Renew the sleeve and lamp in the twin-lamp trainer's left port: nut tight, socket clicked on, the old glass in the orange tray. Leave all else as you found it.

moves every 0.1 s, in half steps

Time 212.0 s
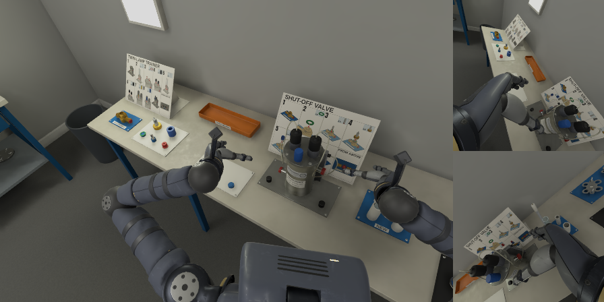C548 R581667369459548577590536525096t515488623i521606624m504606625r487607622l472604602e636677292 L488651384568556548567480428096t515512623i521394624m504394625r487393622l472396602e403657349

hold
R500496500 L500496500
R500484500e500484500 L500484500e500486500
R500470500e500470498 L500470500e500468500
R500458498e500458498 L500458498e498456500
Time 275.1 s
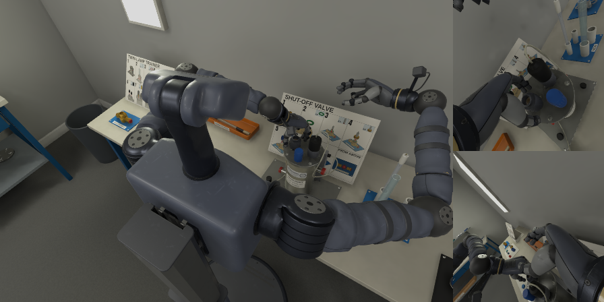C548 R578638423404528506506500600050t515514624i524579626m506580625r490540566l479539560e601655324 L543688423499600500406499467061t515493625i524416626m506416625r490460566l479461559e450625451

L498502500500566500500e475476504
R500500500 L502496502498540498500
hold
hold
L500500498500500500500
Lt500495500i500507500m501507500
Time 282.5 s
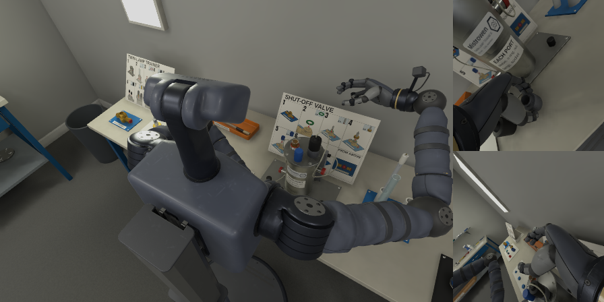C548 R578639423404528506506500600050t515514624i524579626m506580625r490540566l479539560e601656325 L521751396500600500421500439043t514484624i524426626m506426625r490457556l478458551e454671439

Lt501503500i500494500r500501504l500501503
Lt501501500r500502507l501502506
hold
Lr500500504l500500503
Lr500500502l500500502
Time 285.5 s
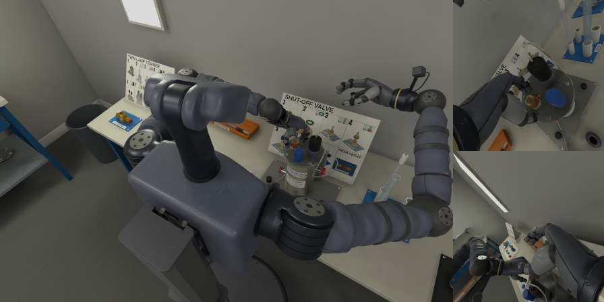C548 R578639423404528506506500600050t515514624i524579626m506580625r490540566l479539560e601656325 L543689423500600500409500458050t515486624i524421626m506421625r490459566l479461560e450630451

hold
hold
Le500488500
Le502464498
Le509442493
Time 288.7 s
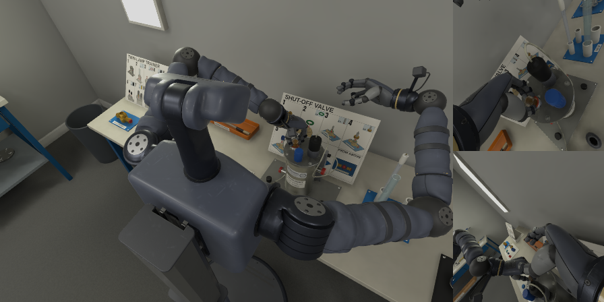C548 R578639423404528506506500600050t515514624i524579626m506580625r490540566l479539560e601656325 L543689423500600500409500458017t515471624i524439626m506438625r490459562l479461557e454609447

L498468500t501487496i499508497m500506497r500500497l501499498
L498444500t501486496i498509497m500507497r500500497l500500498e489462490
L498424500l500500498e484450487
L500406498t502485496r500499497l500500498e478446484
L500394500l500499498e477446482
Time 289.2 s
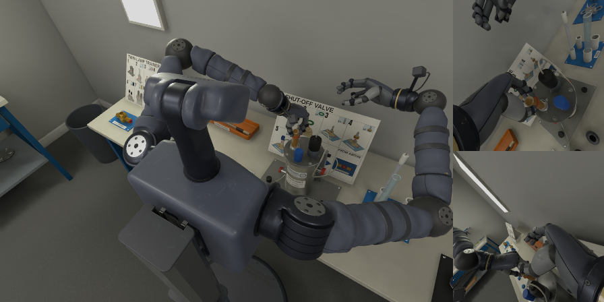C548 R578639423404528506506500600050t515514624i524579626m506580625r490540566l479539560e601656325 L543672422500600500409500458017t515471624i524440626m506438625r490459559l479460553e450599444

R484506499501498504500 L500390500e475450482
R464516500500496512500 L500390500e477454482
R443526501501496518500 L500390500r499499499l500499499e481460481
R431532501501494522500 L500390500e485464481
R427534501501494522500 L500390500e487466480
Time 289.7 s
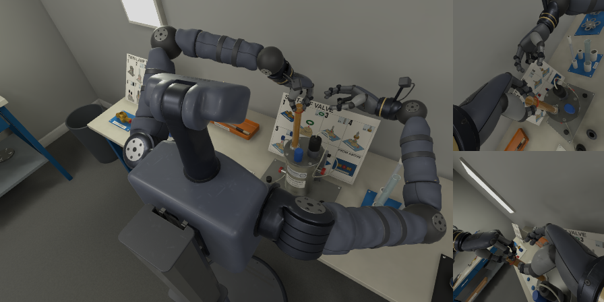C548 R566643423401515502502501600050t515514624i524579626m506580625r490540566l479539560e599663323 L543642422500600500409500458017t515471624i524440626m506438625r490458557l478458551e444587439

R431530501501496522500 L500390500e491466478
R443526501501496518500 L500392500e496468477
R455520501502496514500 L500392498e502470476
R474512500501498508500 L500394498e506470475
L500400500e508472473
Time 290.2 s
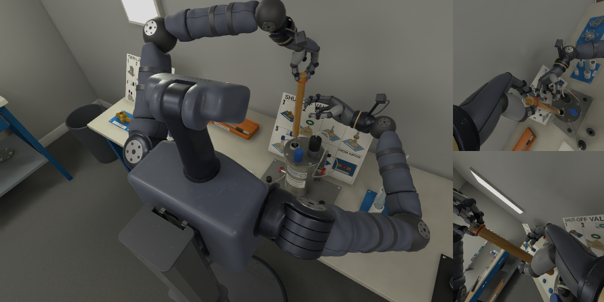C548 R552649423400500499499500600050t515514624i524579626m506580625r490540566l479539560e595672322 L543612422500600500409500458017t515471624i524440626m506438625r490458556l478458551e444578433

R500500500 L500414500500502500500e510476475
L500434500
L500460500
hold
L500498500
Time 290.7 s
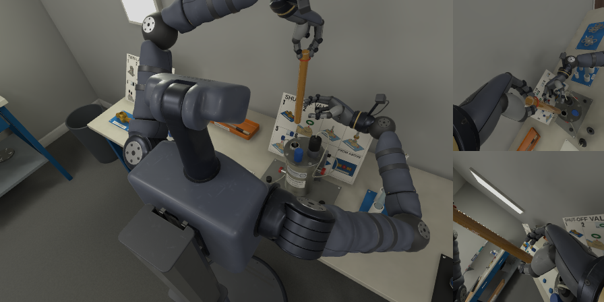C548 R553649423400500499499500600050t515514624i524579626m506580625r490540566l479539560e595672322 L543597422500600500409500459017t515471624i524440626m506438625r490458556l478458551e446574429

hold
hold
hold
R480498501t500505500i500495500m500495500
R463498502
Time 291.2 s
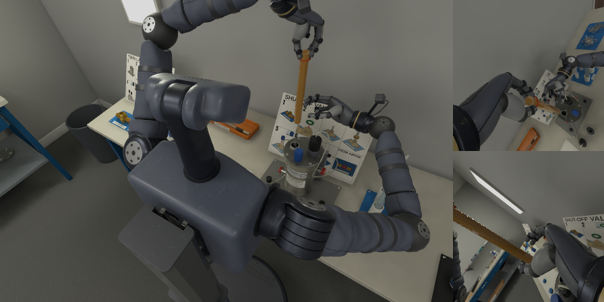C548 R551649423400500499499500600049t515515624i524578626m506579625r490540566l479539560e594672322 L543598422500600500409500459017t515471624i524440626m506438625r490458556l478458551e446574429

R461498502i500494500m500495500
R467498501500500502500t500504500i500494500m500495500
R482498499t500504500i500494500m500495500
Ri500494500m500495500
R500500500t500504500i500494500m500495500
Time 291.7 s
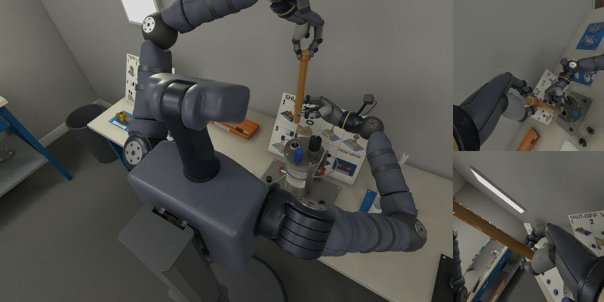C548 R544648423400499499499500600033t515522624i524569626m506570625r490540566l479539560e594673323 L543598422500600500409500459017t515471624i524440626m506438625r490458556l478458551e446574429

Rt500504500i500494500m500495500
Rt500504500i500494500m500495500
Rt500504500i500494500m500495500
Rt500504500i500494500m500495500
Rt500499500i499499499m500495500
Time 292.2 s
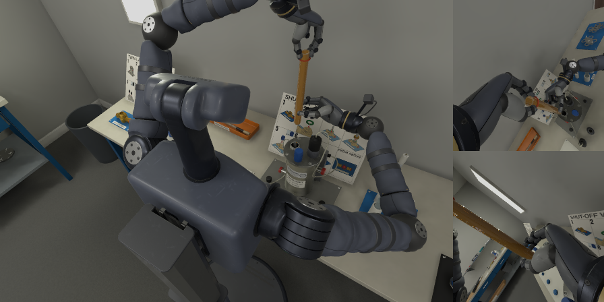C548 R544649423400499499499500600022t515525625i525562626m506563625r490540566l479539560e594673323 L543598422500600500409500459017t515471624i524440626m506438625r490458556l478458551e446574429

Rm500495500
Rt500507498i499494498m500498499
Rt501520495i499489497m500495497r500500498l500501498
Rt502530491i498485496m499491495r500500497l501500497
Rt503531489i497484494m499489494 L500500500t501489497i499507498m500505498r500499499
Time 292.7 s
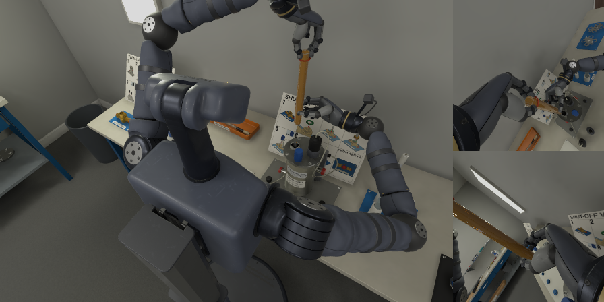C548 R544649423400499499499500600019t515526624i524560626m506561625r490540565l479539558e594673323 L543598422500600500409500459017t515471624i524440626m506438625r490458556l478458551e446574429

Ri497483494r500500497l501500497 Lt500496499i500502499m500502499r500499500
Rm500488494r500500497 Lt499501500i500499500m500499500r500501500
Rt503529490l500500497 Lt499502500i500498500m500497500r500501500
Ri496482493r500500497l500500498 Lt499503500i500497500m500496500
Lt500504500i500496500m500495500
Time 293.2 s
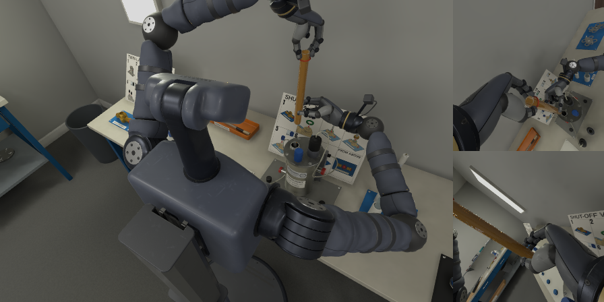C548 R544649423400499499499500600018t515527624i525560626m507561625r490540561l479539554e594673323 L543598422500600500409500459022t515474624i524437626m506436625r490458556l478458551e446574429

Rr500501497l500501498 Lt500512500i499486500m500488500r500501502l500502504
Lt500513500i499484500m500487500r500501506l500501503
Lr500501505l501502506
Rt505529489r500501498l500501499 Lt500504500m500495500l501501504
Lt500499500r500500502l500500503
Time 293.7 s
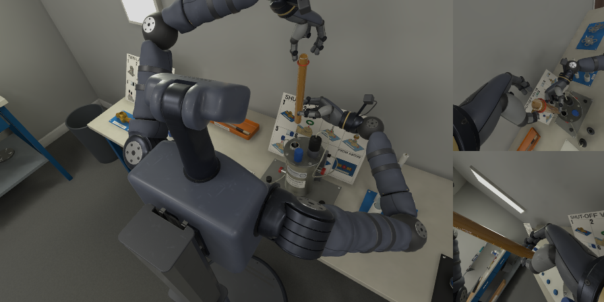C548 R544649423400499499499500600018t514527624i525559626m507561625r490541558l479540552e594673323 L543598422500600500409500459051t515487624i523421626m506421625r490460562l479461557e446574429

Lt500499500r500500502l500500502
Rt506529490r499501499l500501499 Lr500500502
Lr500500502
Lr500500502l501500501
L500490500r500500502
